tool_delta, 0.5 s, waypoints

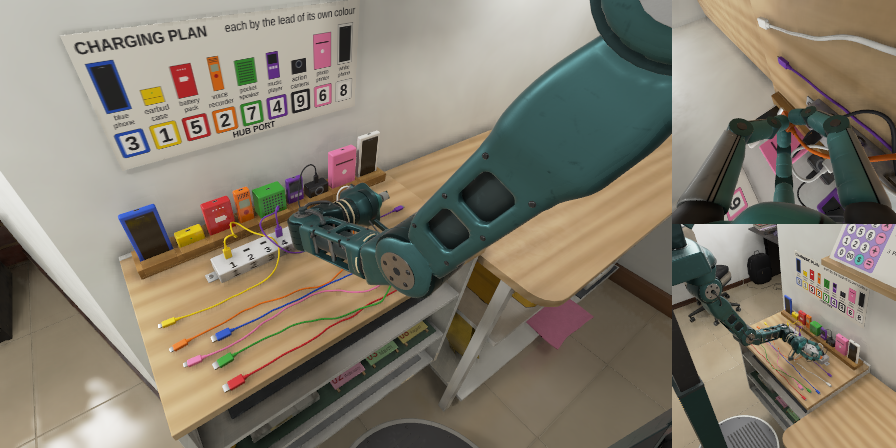R 93 522 667, 35 47 81, -85 52 7, 5, tips 0 -2 149, 13 7 151, -13 7 151. Base. Camera 592, 1 67 74, 100 -1 0

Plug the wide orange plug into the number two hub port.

R490497475496504514508t500514491i474485481m526485481 B500500500
